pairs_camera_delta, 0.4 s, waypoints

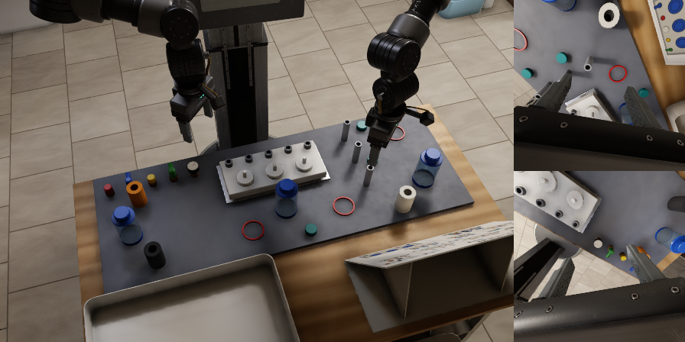R -140 -110 1226, 3 59 81, -49 71 -50, 80. L 300 -55 1259, 3 59 81, -48 72 -50, 80. Base. Camera 1200, -3 -59 -81

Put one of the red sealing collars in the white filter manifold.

R: position x=-48 y=+115 z=-20 rotation rx=+0.4 ry=+15.8 rz=+21.8 | L: position x=-49 y=+85 z=+63 rotation rx=+0.7 ry=+15.5 rz=+21.4
